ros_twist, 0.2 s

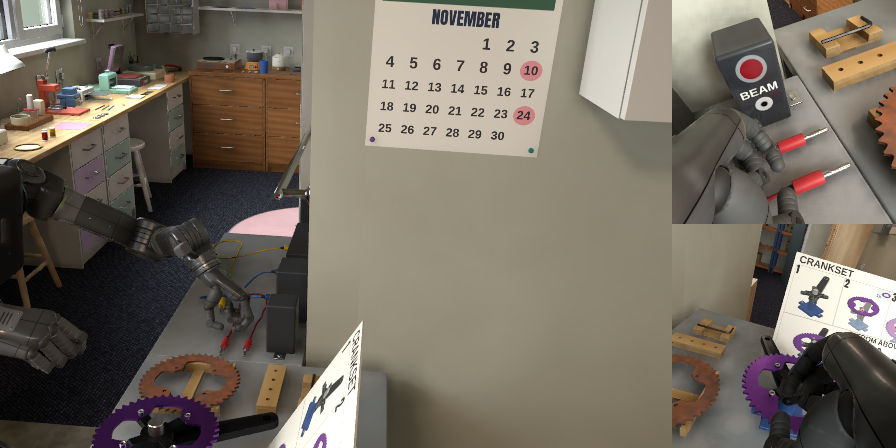R 425 -348 1022, 34 38 -86, 94 -13 31, 7, tips 17 31 106, 18 62 108, 6 44 74, -10 40 66, -22 39 60. L 577 20 859, -1 -42 -91, -100 1 0, 6, tips 18 -31 106, 18 -63 107, 7 -43 74, -10 -41 66, -21 -39 59. Base. Camera 873 -1157 1578, -6 93 -36, 100 8 4

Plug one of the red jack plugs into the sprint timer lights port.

right_twist: {linear: {x: 0.000, y: 0.000, z: 0.000}, angular: {x: 0.00, y: 0.00, z: 0.00}}
right_gripper: {position: 0.007}
right_thumb: {thumb_x: 0.000, thumb_y: 0.000, thumb_z: 0.000}
right_index: {index_x: 0.000, index_y: 0.000, index_z: 0.000}
right_middle: {middle_x: 0.000, middle_y: 0.000, middle_z: 0.000}
right_ring: {ring_x: 0.000, ring_y: 0.000, ring_z: 0.000}
right_little: {little_x: 0.000, little_y: 0.000, little_z: 0.000}
left_twist: {linear: {x: 0.000, y: -0.003, z: -0.005}, angular: {x: 0.00, y: 0.00, z: 0.00}}
left_gripper: {position: 0.007}
left_thumb: {thumb_x: 0.000, thumb_y: 0.000, thumb_z: 0.000}
left_index: {index_x: 0.000, index_y: 0.000, index_z: 0.000}
left_middle: {middle_x: 0.000, middle_y: 0.000, middle_z: 0.000}
left_ring: {ring_x: 0.000, ring_y: 0.000, ring_z: 0.000}
left_little: {little_x: 0.000, little_y: 0.000, little_z: 0.000}
cmd_vel: {linear: {x: 0.000, y: 0.000}, angular: {z: 0.00}}
